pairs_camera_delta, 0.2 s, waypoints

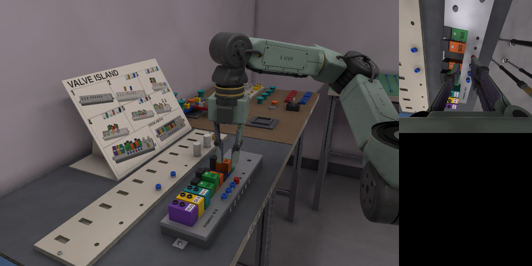R 67 55 703, 1 92 38, 95 10 -28, 23. Base. Camera 425, -2 -92 -38

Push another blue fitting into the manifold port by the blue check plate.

position x=-45 y=-10 z=-3 rotation rx=+0.0 ry=+0.0 rz=-0.1 grip=+3
